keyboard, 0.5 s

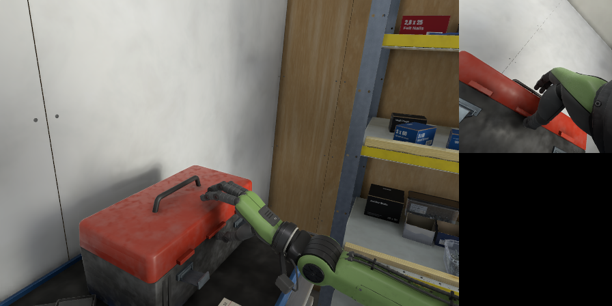R -17 338 556, -78 40 48, -34 -92 22, 73, tips 15 4 125, 21 92 126, 4 92 126, -13 92 122. Camera 489, 1 33 94, 100 -4 0

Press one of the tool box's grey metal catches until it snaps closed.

> d32 f2 s5 q2 z2 thumb 0 -3 0
